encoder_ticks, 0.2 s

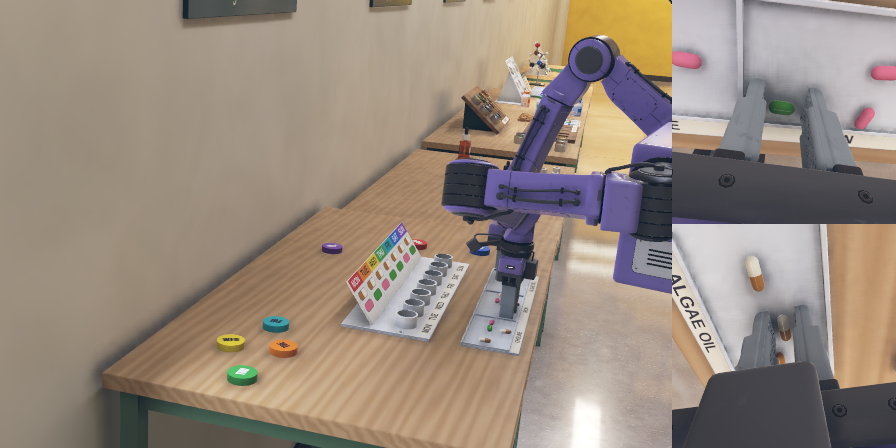R joints 134 -1 -2 115 12 -22 -103, 437 -254 9, 0 0 -100, 98 21 0, 18. L joints 88 12 71 106 58 85 78, 359 -39 9, 0 0 -100, 13 -99 0, 30. Torso joints 788. Base. Camera -116 1664 660, 45 -85 -27, -87 -48 6
3569,2036,2028,3352,2185,1795,879,18,3054,2184,2850,3254,2708,3011,2941,30,788,0,0,2048

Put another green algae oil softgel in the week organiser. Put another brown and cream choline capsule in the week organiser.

3567,2037,2027,3351,2184,1796,878,18,3053,2183,2850,3253,2707,3011,2941,30,788,0,0,2048
